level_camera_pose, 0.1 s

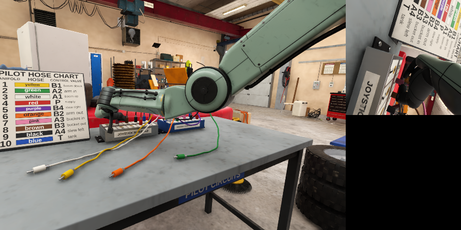R -258 171 804, 29 42 86, -94 -2 33, 11, tips 22 35 128, 23 78 130, 8 52 89, -13 48 80. Camera 1100, 1 18 98, 100 -4 0
R436543451529542586406498533011t500500500i500500500m500500500r500500500

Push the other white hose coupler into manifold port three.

R434539445529546584406498534011
